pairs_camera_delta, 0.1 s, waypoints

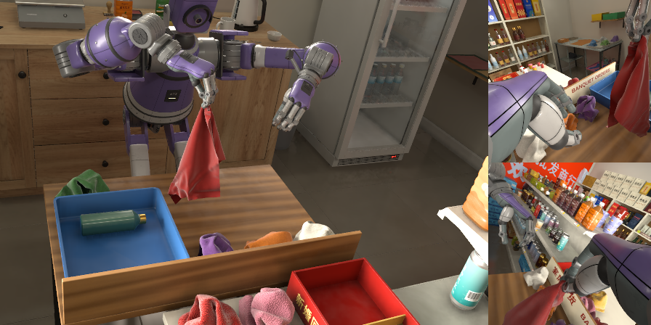R -91 -160 1274, 21 83 51, 92 2 -40, 0, tips 14 43 125, 22 51 126, 4 47 125, -12 47 122. L 93 -117 1418, -59 76 29, -3 -38 93, 30, tips 14 -24 124, 22 -69 125, 4 -69 125, -12 -69 121. Base. Camera 927, 16 -84 -52

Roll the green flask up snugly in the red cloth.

R: position x=+2 y=-7 z=+3 rotation rx=-0.4 ry=-5.7 rz=-3.4 thumb thumb_x=+2 thumb_y=+16 thumb_z=-6 index index_x=-1 index_y=-10 index_z=-3 middle middle_x=+1 middle_y=-3 middle_z=-2 ring ring_x=+0 ring_y=+1 ring_z=+0 | L: position x=+0 y=+4 z=+14 rotation rx=+1.3 ry=-1.8 rz=+3.4 grip=-1 thumb thumb_x=+1 thumb_y=-1 thumb_z=+0 index index_x=-1 index_y=+0 index_z=+0 middle middle_x=+0 middle_y=+0 middle_z=+0 ring ring_x=+0 ring_y=+1 ring_z=+0 | base forward=+0 left=+0 turn_left=+0.0
